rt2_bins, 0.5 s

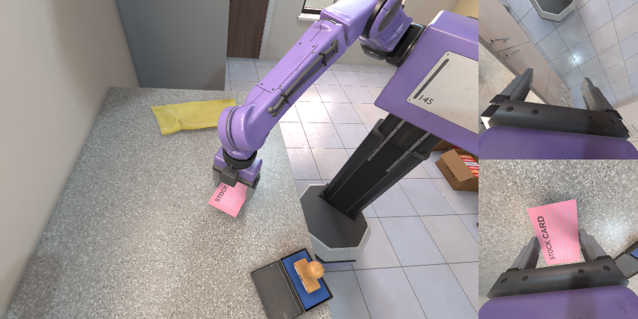R 633 -310 51, 0 0 -100, -25 97 0, 76. L 430 124 263, 0 0 -100, 0 100 0, 94. Camera 876 -148 537, -52 -34 -78, -65 76 10

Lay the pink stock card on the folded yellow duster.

0 89 61 130 128 128 70 53 128 128 128 128 128 128 0
